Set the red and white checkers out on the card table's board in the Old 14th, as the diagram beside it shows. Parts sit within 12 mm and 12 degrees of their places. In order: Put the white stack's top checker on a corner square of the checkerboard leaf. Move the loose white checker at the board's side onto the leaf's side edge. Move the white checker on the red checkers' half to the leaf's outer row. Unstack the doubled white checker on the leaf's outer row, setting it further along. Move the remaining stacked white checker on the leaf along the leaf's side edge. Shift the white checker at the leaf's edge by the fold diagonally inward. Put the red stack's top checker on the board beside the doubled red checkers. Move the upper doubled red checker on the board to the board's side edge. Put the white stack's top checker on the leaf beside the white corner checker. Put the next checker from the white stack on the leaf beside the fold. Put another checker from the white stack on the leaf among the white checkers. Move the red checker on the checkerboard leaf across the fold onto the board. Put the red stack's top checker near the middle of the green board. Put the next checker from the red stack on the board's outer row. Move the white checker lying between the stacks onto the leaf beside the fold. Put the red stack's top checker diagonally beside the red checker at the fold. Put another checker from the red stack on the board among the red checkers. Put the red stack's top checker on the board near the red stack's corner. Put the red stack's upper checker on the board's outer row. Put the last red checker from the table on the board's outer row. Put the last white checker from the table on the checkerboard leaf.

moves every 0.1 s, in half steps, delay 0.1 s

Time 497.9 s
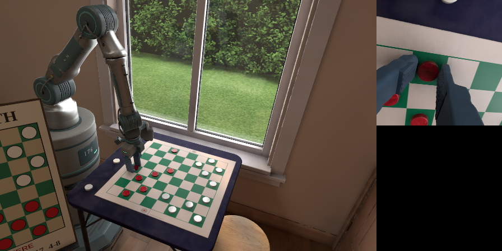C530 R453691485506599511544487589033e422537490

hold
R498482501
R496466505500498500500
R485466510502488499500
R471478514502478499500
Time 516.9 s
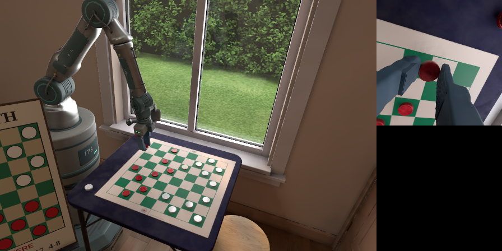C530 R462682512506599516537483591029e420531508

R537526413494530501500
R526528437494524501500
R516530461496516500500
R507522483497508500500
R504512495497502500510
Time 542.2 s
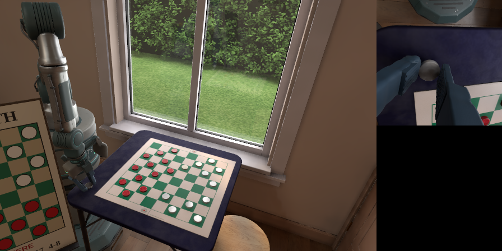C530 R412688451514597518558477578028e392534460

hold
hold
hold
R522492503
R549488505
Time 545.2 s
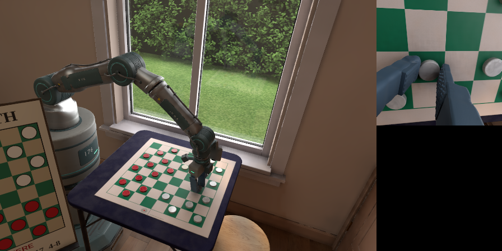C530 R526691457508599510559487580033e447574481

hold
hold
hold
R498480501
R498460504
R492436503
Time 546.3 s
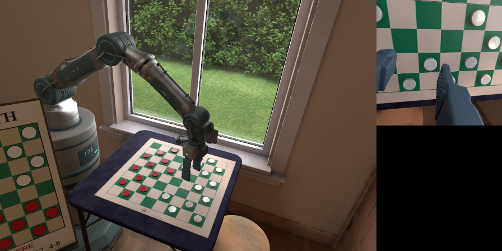C530 R518668458509599512559485580060e438556483

R425408504504500499500
R424412505504500499500
R421412505504498499500
R419414506504498499500
R418414504504500499500
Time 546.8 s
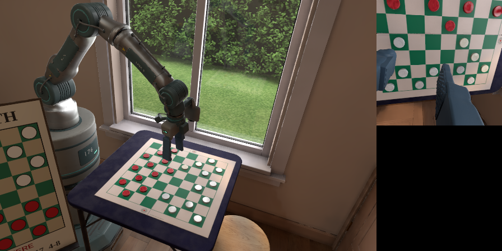C530 R498644459512598515558481579060e419535487

R416416505504500499500
R419416506
R426420506503500500500
R445430504503500500500
R461446502503500500500
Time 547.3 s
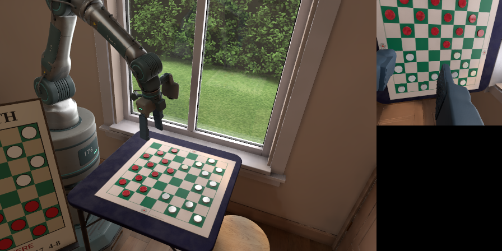C530 R478623460514597518558477578060e397521494

R481468502
hold
hold
R498498501
hold
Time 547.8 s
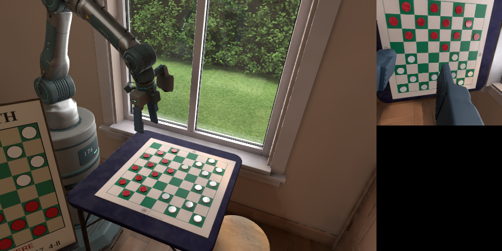C530 R475618460514597519558477578060e392518496

hold
hold
R497498500
hold
hold
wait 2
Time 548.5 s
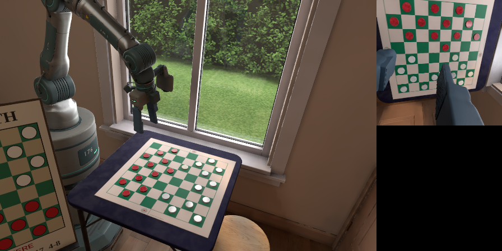C530 R475618460514597519558477578060e392518496

hold
hold
hold
hold
hold
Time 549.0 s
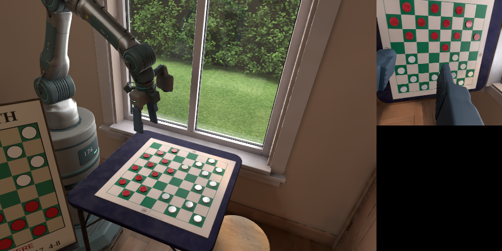C530 R475618460514597519558477578060e392518496

done
